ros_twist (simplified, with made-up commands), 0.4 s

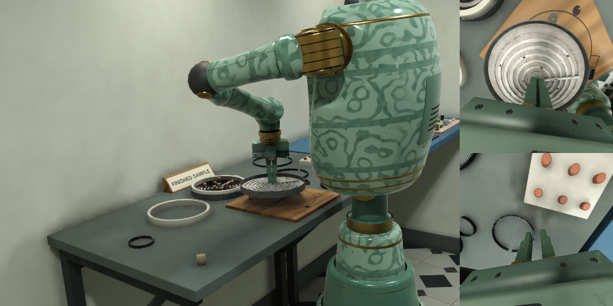R 245 -502 34, -1 -1 -100, 38 -92 1, 17. L 304 -9 93, 0 0 -100, -90 -44 0, 3. Base. Camera -381 1354 551, 51 -83 -23, -86 -51 -7

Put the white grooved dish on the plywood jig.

right_twist: {linear: {x: 0.000, y: 0.000, z: 0.000}, angular: {x: 0.00, y: 0.00, z: 0.00}}
right_gripper: {position: 0.017}
left_twist: {linear: {x: -0.026, y: -0.099, z: -0.060}, angular: {x: 0.00, y: -0.01, z: -0.33}}
left_gripper: {position: 0.000}
cmd_vel: {linear: {x: 0.000, y: 0.000}, angular: {z: 0.000}}
